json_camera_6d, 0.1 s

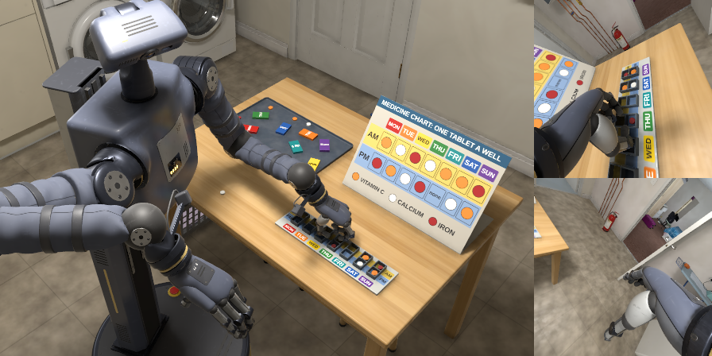R -88 233 1007, 0 74 67, 95 22 -24, 96, tips 15 -12 123, 21 106 124, 4 106 125, -13 107 122, -28 104 102. L 188 170 1611, 1 75 66, -96 -19 22, 11, tips 17 -28 107, 18 -65 108, 6 -43 74, -10 -40 66, -21 -39 59. Base. Camera 1236, 0 -74 -67
{"right": {"position": [-0.088, 0.233, 1.007], "rotation": [0.326, -0.633, 0.702, 0.945, 0.218, -0.243], "gripper": 0.096, "thumb": [0.015, -0.012, 0.123], "index": [0.021, 0.106, 0.124], "middle": [0.004, 0.106, 0.125], "ring": [-0.013, 0.107, 0.122], "little": [-0.028, 0.104, 0.102]}, "left": {"position": [0.188, 0.170, 1.611], "rotation": [-0.294, 0.637, -0.713, -0.956, -0.190, 0.224], "gripper": 0.011, "thumb": [0.017, -0.028, 0.107], "index": [0.018, -0.065, 0.108], "middle": [0.006, -0.043, 0.074], "ring": [-0.010, -0.040, 0.066], "little": [-0.021, -0.039, 0.059]}, "base": [0.000, 0.000, 0.000]}

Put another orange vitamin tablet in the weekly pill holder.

{"right": {"position": [-0.088, 0.232, 1.007], "rotation": [0.326, -0.633, 0.702, 0.945, 0.217, -0.243], "gripper": 0.096, "thumb": [0.015, -0.012, 0.123], "index": [0.021, 0.106, 0.124], "middle": [0.004, 0.106, 0.125], "ring": [-0.013, 0.107, 0.122], "little": [-0.028, 0.104, 0.102]}, "left": {"position": [0.183, 0.142, 1.633], "rotation": [-0.302, 0.642, -0.705, -0.953, -0.199, 0.227], "gripper": 0.011, "thumb": [0.017, -0.028, 0.107], "index": [0.018, -0.065, 0.108], "middle": [0.006, -0.043, 0.074], "ring": [-0.010, -0.040, 0.066], "little": [-0.021, -0.039, 0.059]}, "base": [0.000, 0.000, 0.000]}
